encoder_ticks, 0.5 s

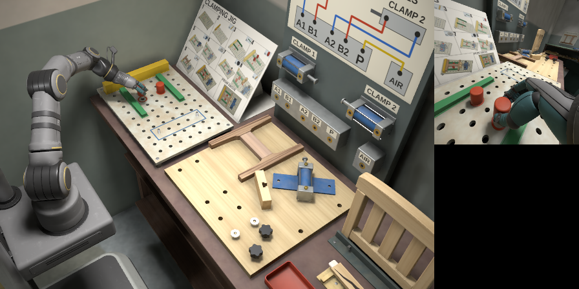R joints -61 46 -13 72 -43 70 157, 500 330 85, 55 14 -82, 26 -97 1, 25, tips 13 19 104, 17 57 105, 4 57 105. Torso joints 441. Base. Camera 10 -872 1078, 40 58 -71, 82 -57 0
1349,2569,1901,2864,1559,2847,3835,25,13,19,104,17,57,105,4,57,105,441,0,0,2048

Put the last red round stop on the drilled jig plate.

1347,2572,1899,2877,1556,2833,3851,10,15,40,98,17,43,101,4,50,103,441,0,0,2048
